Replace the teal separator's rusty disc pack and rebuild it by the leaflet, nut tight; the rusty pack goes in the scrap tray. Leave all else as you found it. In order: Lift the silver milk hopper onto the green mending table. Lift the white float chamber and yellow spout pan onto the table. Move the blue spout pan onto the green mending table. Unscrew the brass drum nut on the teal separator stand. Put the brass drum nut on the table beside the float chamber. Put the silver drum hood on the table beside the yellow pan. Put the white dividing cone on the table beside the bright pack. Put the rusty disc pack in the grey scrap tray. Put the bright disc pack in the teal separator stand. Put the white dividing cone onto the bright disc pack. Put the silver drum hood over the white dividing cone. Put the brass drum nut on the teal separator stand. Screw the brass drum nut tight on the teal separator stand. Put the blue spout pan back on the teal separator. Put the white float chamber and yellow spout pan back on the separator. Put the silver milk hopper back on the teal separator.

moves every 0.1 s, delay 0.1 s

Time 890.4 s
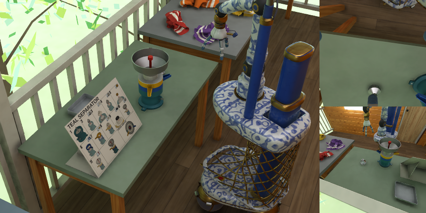C540 R581814762500600500425500434142t500418647i571541647m429541647e617714698

hold
R500497500
R500490500e500491500
R500482500e500482500
R500476500e500477500
R500474500e501478498
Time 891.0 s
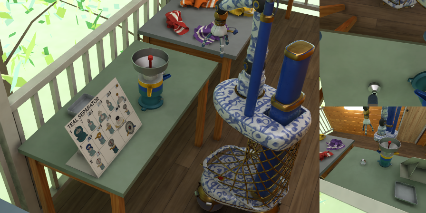C540 R580807762500600500425500434142t500418647i571541647m429541647e617708698

R500476500e501479499
R500480500e500479500
R500487500e498479503
R500494500
hold
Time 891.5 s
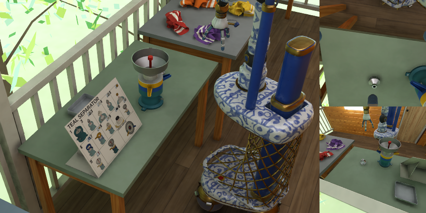C540 R581798762500600500425500434142t500418647i571541647m429541647e617698698

hold
hold
hold
R498497500500504500500t500504500i497498500m503498500
R495495500500508500500t500509500i492495500m508495500
R492492499500513500500t500512500i490494500m510494500
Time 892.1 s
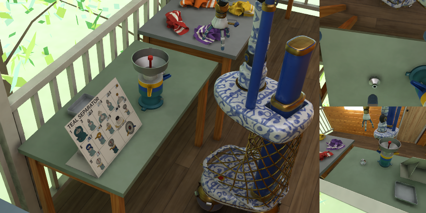C540 R580797762500600500422500437142t500420647i569540647m431540647e617698698

R490490499500517500500t500510500i491495500m509495500
R488488500500518500500t500507500i491495500m509495500
R488488499499518500500t500506500i491495500m509495500
R488488499500519501500t500505500i491495500m509495500
R488489499500520500500t500506500i491495500m509495500
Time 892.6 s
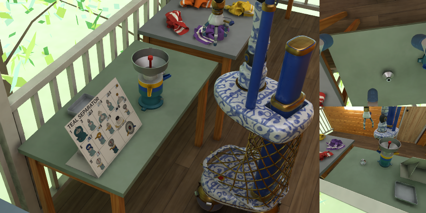C540 R574792761500600500407500464110t500435647i554531647m446531647e617698698

R488489499500519500500t500507500i491495500m509495500
R488489500500519500500t500508500i490495500m510495500
R488489499500518500500t500508500i490494500m510494500
R489489499499517500500t500508500i490494500m510494500
R492492500500513501500t500508500i490494500m510494500
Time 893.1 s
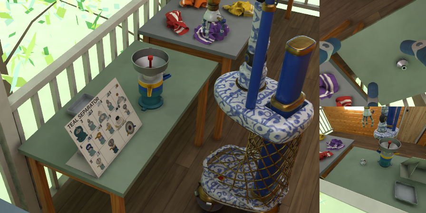C540 R568786761501600500400501499082t500446647i540524647m460523647e616698699

R495495500500509501500t500508500i490494500m510494500
R497497500500504500500t500510500i495497500m505497500
Rt500512499i496498499m504498499
Rt500505499i498499499m502499499
Rt500509497i486492495m514492495
